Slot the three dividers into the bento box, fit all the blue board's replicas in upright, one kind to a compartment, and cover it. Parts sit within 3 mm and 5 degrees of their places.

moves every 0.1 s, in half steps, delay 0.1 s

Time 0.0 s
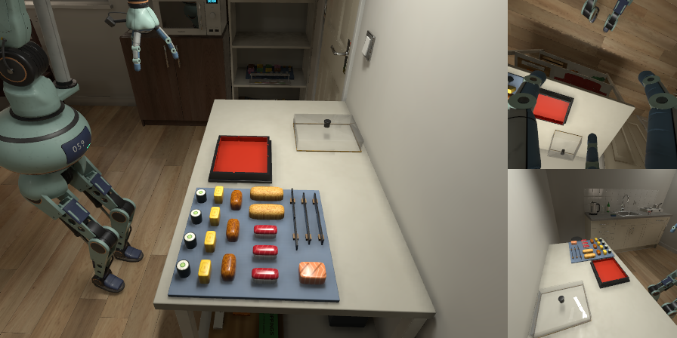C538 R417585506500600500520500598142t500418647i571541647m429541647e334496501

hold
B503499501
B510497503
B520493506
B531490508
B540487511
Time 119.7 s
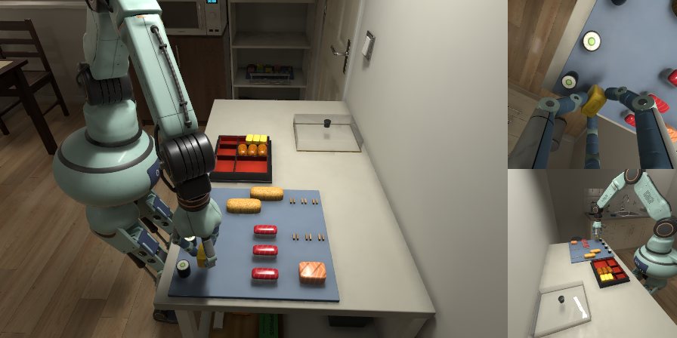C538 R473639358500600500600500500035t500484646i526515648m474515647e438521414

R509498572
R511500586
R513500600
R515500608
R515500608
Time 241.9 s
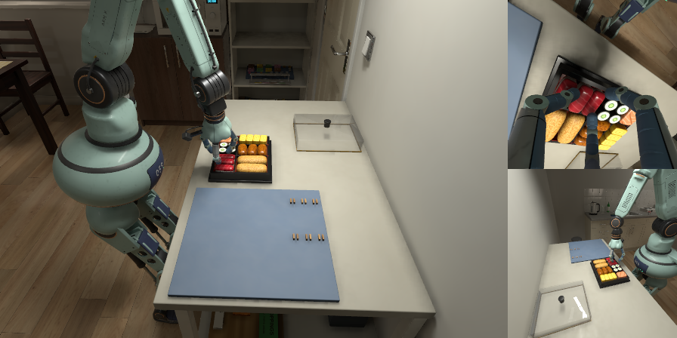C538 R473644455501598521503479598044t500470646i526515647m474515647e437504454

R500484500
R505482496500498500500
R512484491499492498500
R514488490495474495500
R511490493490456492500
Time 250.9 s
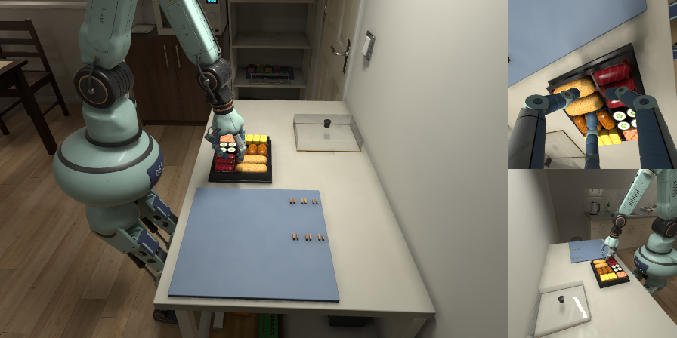C538 R485639449517599500444510582044t500470646i526515647m474515647e433502458

R469488508494444522500
R475490509497452519500
R479490508500466515500
R486494504500484508500
hold
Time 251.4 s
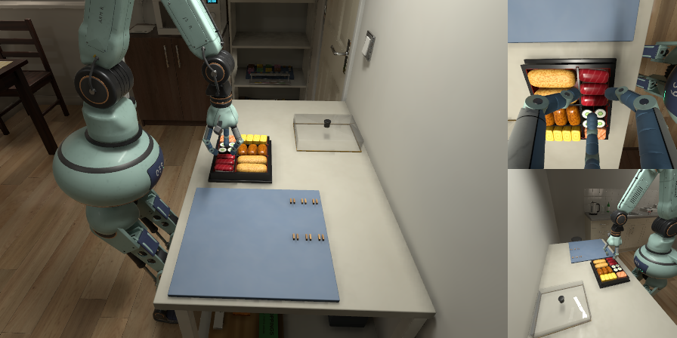C538 R478636451500600500415501553044t500470646i526515647m474515647e430501459

hold
hold
hold
R511502511499502498500
R521504523501506498500
R533504537501510496500
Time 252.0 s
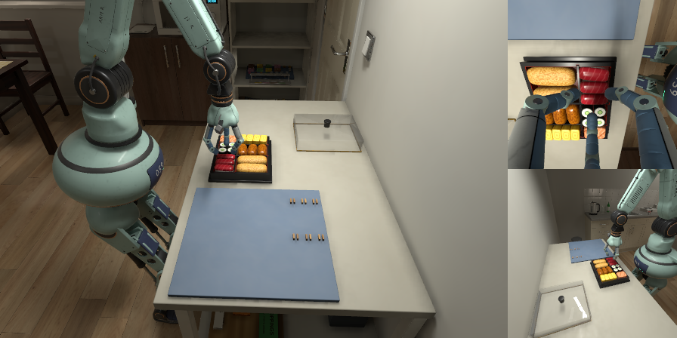C538 R479636453501600499415501553044t500470646i526515647m474515647e431501459

R542504547500516494500
R551506559501524489500
R562508568503530487500
R567510573503534487500
R566510575504538484500
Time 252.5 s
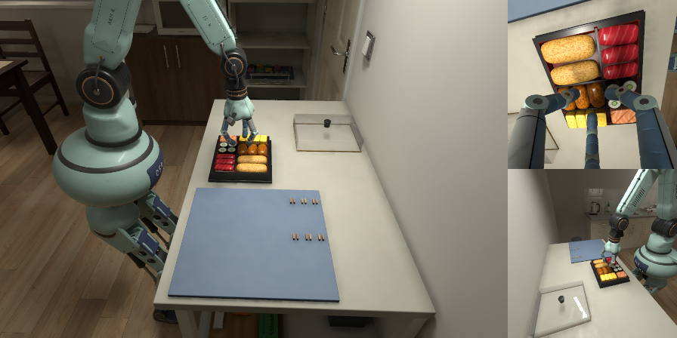C538 R493638468509600499429507570044t500470646i526515647m474515647e437504464

R563508572504534484500
R560508567505530486500
R550506555506522490500
R539504543504514493500
R527504530503510495500
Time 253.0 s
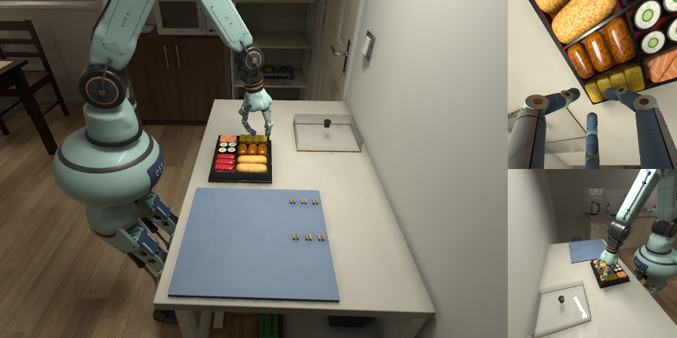C538 R509640485519598499450511586044t500470646i526515647m474515647e445509472

R515504519
R509500510502502499500
hold
hold
hold
